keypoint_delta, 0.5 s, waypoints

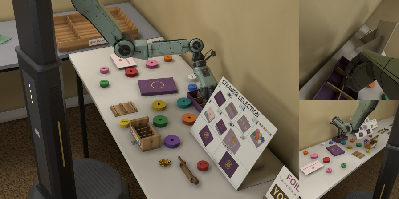R 283 1335 2019, -1 100 4, 40 4 -91, 15, tips 20 39 149, 30 72 149, 8 74 149, -13 48 80. Base. Camera 1390, 0 55 83, 100 0 0

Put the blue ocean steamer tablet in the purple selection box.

R499450500496501504500501496t500500500i500502501m501500501r500500500 B500500500
